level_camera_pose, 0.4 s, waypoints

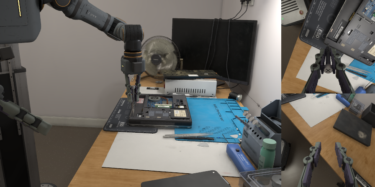R -212 224 495, 66 68 31, 60 -25 -76, 36. L -27 305 929, 0 100 0, 91 0 41, 13. Camera 427, 0 30 95, 100 0 0
R447556374566568531560475424036 L493576482500600500591500541013

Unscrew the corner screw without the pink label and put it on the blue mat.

L493578482500600500586500551000
